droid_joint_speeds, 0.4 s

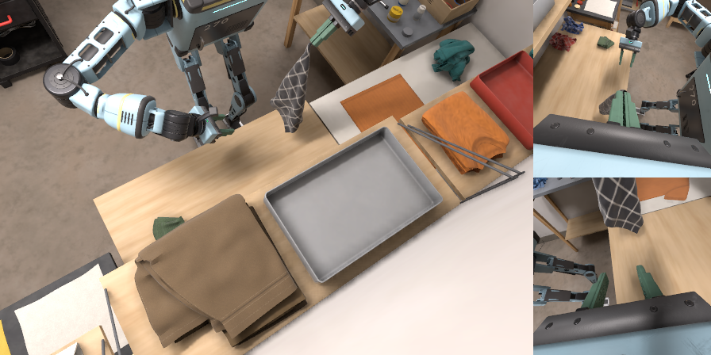R joints 101 70 -83 117 124 -54 -58, 427 -192 965, -1 77 -64, 100 0 -1, 50. L joints 148 46 -93 103 140 -65 -33, 446 84 1234, 0 -71 -70, -100 0 0, 1. Torso joints 421. Base. Camera 926 -465 1988, -25 27 -93, 52 85 10

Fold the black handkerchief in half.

[-0.03, -0.01, 0.01, -0.02, 0.04, 0.03, -0.04, 0.54, 0.07, 0.00, -0.02, 0.11, -0.23, 0.15, 0.45, 0.99, -0.001, 0.000, 0.000, 0.000]
